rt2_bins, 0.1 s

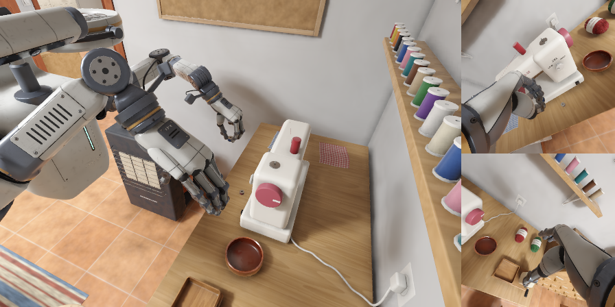R 529 -79 453, 0 0 -100, 100 0 0, 96, tips 15 -12 123, 21 106 124, 4 106 125, -13 107 122, -28 104 102. L 434 320 282, 5 0 -100, -100 0 -5, 13, tips 15 -34 124, 23 -61 125, 7 -62 125, -10 -43 56, -22 -42 51. Camera 703 -331 774, -29 72 -63, 92 39 2

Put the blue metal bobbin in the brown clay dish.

0 128 128 128 128 128 128 0 128 128 128 128 128 128 128 128 128 128 128 128 128 128 128 119 131 118 127 126 128 255 128 128 128 128 128 128 128 128 128 128 128 128 128 128 128
